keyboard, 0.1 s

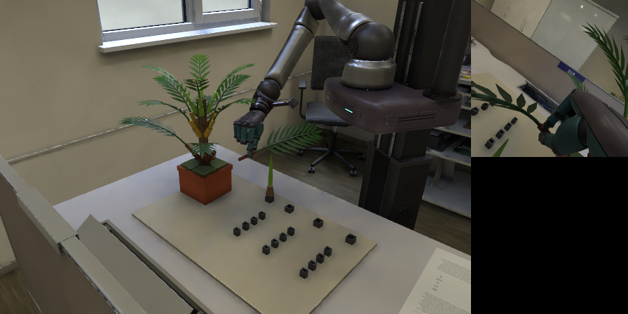R 40 480 986, -13 89 -43, -47 -43 -77, 0, tips 16 34 125, 16 52 126, 6 45 63, -11 43 56, -22 42 51. Base. Camera 673, 0 45 89, 100 1 0

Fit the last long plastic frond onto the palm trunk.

> a12 r4 w14 k5 e4 l2
